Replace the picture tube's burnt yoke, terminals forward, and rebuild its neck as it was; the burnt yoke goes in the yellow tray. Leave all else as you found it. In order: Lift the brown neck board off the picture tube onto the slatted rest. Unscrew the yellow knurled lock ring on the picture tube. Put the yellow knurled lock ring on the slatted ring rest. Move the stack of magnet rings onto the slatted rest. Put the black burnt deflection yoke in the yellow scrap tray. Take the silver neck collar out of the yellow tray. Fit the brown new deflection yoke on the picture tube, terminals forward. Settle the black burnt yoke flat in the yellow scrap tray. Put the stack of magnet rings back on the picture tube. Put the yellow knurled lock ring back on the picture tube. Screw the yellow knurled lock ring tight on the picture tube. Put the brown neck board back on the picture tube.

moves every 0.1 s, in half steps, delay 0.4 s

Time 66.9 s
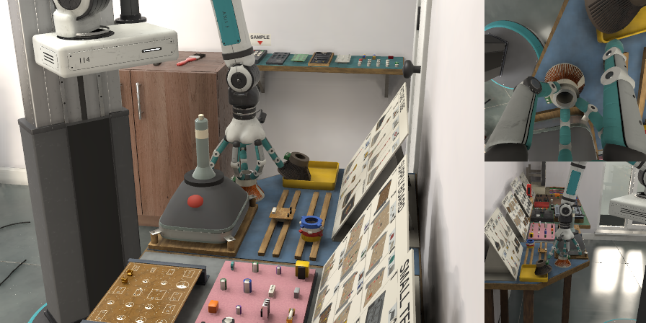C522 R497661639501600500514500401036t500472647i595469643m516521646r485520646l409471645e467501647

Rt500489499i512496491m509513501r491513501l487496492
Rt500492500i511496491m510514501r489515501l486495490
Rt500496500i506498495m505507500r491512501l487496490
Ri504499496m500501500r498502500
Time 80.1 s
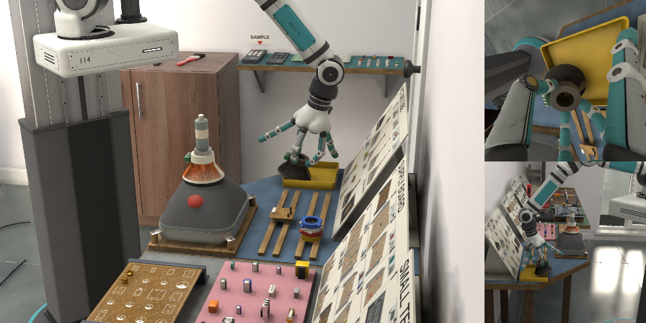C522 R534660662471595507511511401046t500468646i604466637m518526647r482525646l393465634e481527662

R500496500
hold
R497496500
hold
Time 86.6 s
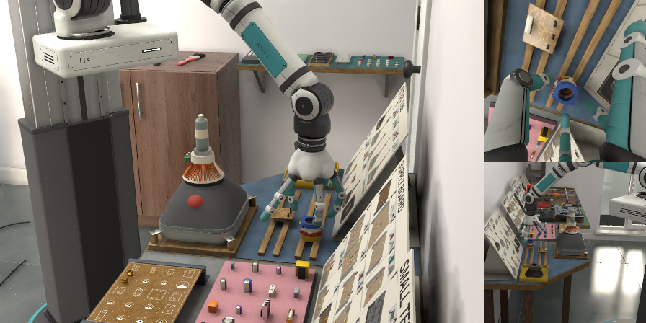C522 R533661575500600500573500432072t500456647i613463629m526535646r474536647l387463629e468533620

R499510501t500505500m497496500r503495500
R499504501t500509500m495493500r505493500
Rt500511500m493491500r506491500
Rt500502500m499499500r501499500
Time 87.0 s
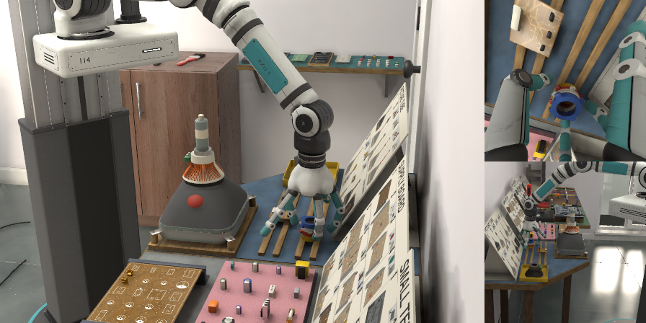C522 R533670575499600500573500432071t500456647i613463629m526535646r474535647l387463629e469541619

Rt500505499i499501501m497496499r503496499l502501501
Rt500502500i500500499m499499500r501498500l500500499
Rt500505500i500500499m497496500r503496500l499500499
hold
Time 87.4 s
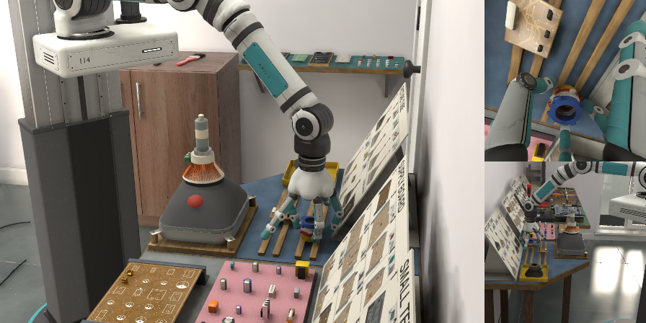C522 R533671576500600500573500432053t500466647i613463629m520528647r480528647l387463629e469541619

Rt500503499i500500501m499498499r502498499l500500501
Rt500507497i498501502m497496498r504495497l504501504
Rt500510495i496502504m495494497r506492496l506502505
Ri494502505m495494497l506502505
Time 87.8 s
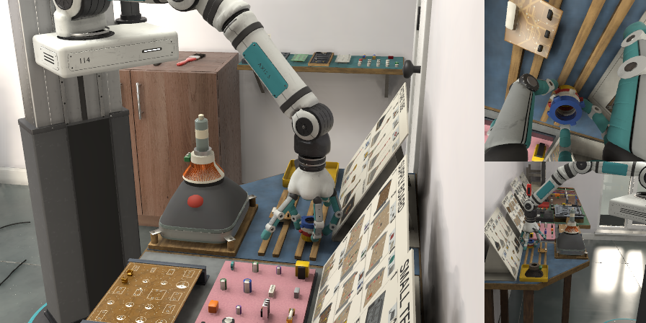C522 R533671575500600500573500432048t500468647i612464629m519526647r481526647l387463628e469541619

R497496500t500510496i494502505m494493497r506491497l506502505
R497494500i494502505l506502505
R497490500i494502505l506502505
R496480501i494502504r506491496l506502504
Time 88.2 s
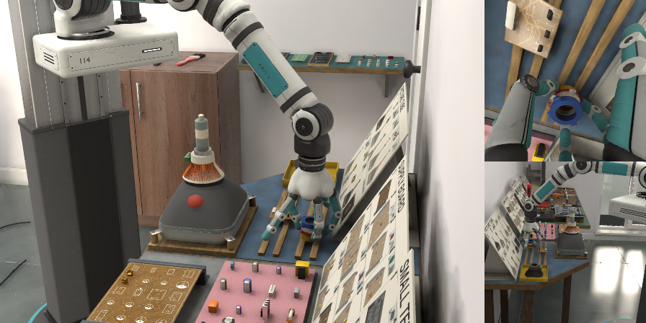C522 R533671576500600500573500432046t500470646i609465632m519525646r481526646l392465633e469541619

R496466501i494502504l506502504
R493440501501502499500i493502504l506502504
R483418505501506499500i493502504r506492496l506502504
R470404509500510500500i493502504
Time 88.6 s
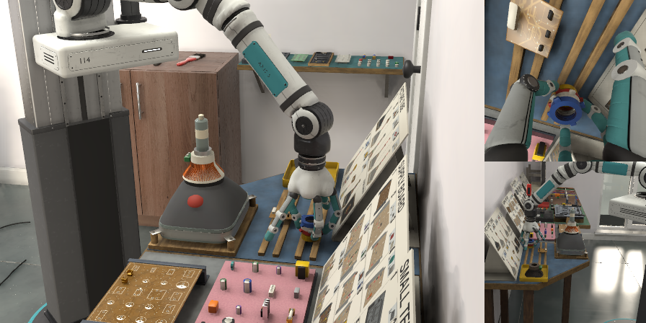C522 R533668576500600500573500432046t500470646i601467639m519525646r481525647l400467639e469540619

R458402514500516500500i493502504
R447406517500520500500
R438410519501524501500
R437412520501526501500
